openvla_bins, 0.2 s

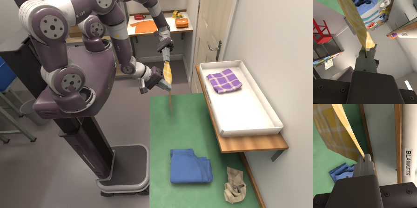R 57 -80 826, 79 38 49, 62 -52 -59, 2. L 58 -254 985, 5 93 -35, 66 -30 -69, 2. Base. Camera 1653, -7 -68 -73

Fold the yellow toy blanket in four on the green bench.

128 135 136 128 128 128 8 128 135 135 128 128 128 0 128 128 128
